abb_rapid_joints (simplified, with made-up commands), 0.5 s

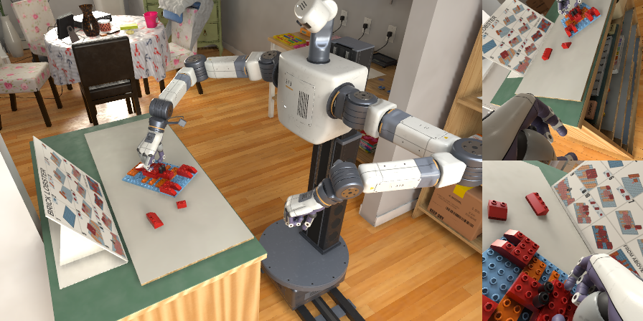R joints 73 58 -83 98 74 -47 12, 598 -246 54, 0 0 -100, 85 52 0, 21, tips 17 22 106, 17 72 108, 6 44 74, -10 40 66, -21 39 60. L joints 90 95 -94 124 104 -53 -27, 403 339 127, 0 0 -100, -64 77 0, 13, tips 14 -27 124, 15 -67 125, 6 -43 74, -10 -40 66, -22 -39 59. Torso joints 662. Base. Camera 946 871 888, -45 -68 -58, -83 56 -1
T_ROB_R: MoveAbsJ [73.3,57.8,-83.3,97.6,73.5,-47.4,11.5], v10, fine, tool0;
T_ROB_R: g_MoveTo 20.9;
T_ROB_R: Set_thumb [16.8,21.7,106.1];
T_ROB_R: Set_index [16.6,71.7,107.8];
T_ROB_R: Set_middle [6.2,43.5,74.0];
T_ROB_R: Set_ring [-9.8,40.3,65.8];
T_ROB_R: Set_little [-21.4,39.0,59.7];
T_ROB_L: MoveAbsJ [89.6,95.4,-93.6,124.3,103.7,-52.5,-27.0], v10, fine, tool0;
T_ROB_L: g_MoveTo 12.7;
T_ROB_L: Set_thumb [14.4,-27.4,124.2];
T_ROB_L: Set_index [15.1,-67.0,125.1];
T_ROB_L: Set_middle [6.1,-43.3,73.9];
T_ROB_L: Set_ring [-10.2,-40.2,65.6];
T_ROB_L: Set_little [-21.7,-38.9,59.2];
Set_torso [661.9];
Set_base [0.0,0.0,0.0];

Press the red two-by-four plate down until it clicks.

T_ROB_R: MoveAbsJ [70.8,56.6,-83.8,95.4,72.3,-44.7,11.0], v40, fine, tool0;
T_ROB_R: g_MoveTo 21.1;
T_ROB_R: Set_thumb [16.9,21.6,106.2];
T_ROB_R: Set_index [16.5,71.7,107.9];
T_ROB_R: Set_middle [6.2,43.7,73.8];
T_ROB_R: Set_ring [-9.9,40.5,65.4];
T_ROB_R: Set_little [-21.2,39.0,59.8];
T_ROB_L: MoveAbsJ [89.5,94.8,-93.6,123.8,103.6,-52.6,-26.9], v10, fine, tool0;
T_ROB_L: g_MoveTo 12.5;
T_ROB_L: Set_thumb [14.6,-28.0,124.3];
T_ROB_L: Set_index [14.9,-66.5,125.0];
T_ROB_L: Set_middle [6.1,-43.0,73.7];
T_ROB_L: Set_ring [-10.2,-40.2,65.5];
T_ROB_L: Set_little [-21.3,-38.9,58.7];
Set_base [0.0,-0.1,0.0];
